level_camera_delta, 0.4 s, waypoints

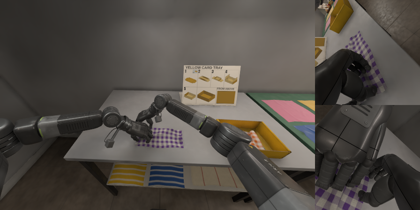R -76 498 411, 0 100 0, -100 0 7, 38, tips 15 21 124, 21 74 126, 4 74 125, -12 74 122, -28 77 109. L -83 498 328, 2 98 20, -100 0 7, 38, tips 15 -20 124, 21 -73 125, 4 -74 125, -13 -74 122, -27 -76 109. Base. Head 2 34. Camera 1360, 0 62 79, 100 0 0

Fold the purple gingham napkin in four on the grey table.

R499505500500500500501t499500500i500500500m500500500r500500500l500500500 L501506501t501500500i500500500m500500500r500500500l500500500 B500500500 E499500
